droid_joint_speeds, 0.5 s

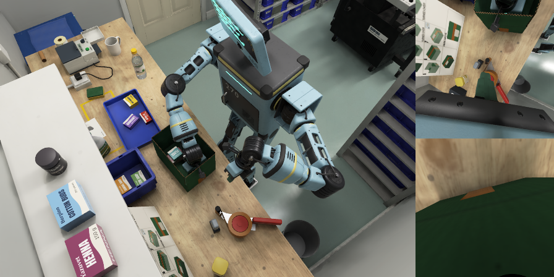R joints 102 -8 -118 71 103 -65 -16, 433 82 28, 0 -1 -100, 100 2 0, 48. L joints 102 66 -65 122 92 -97 -35, 405 298 308, 34 -9 -93, -94 0 -34, 0. Torso joints 514. Base. Camera 722 586 1398, -29 -39 -87, -78 63 -2

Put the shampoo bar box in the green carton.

[0.05, 0.02, 0.04, 0.04, 0.02, -0.05, 0.01, 0.44, 0.00, 0.00, 0.00, 0.00, 0.00, 0.00, 0.00, 1.00, 0.000, 0.000, 0.000, 0.000]
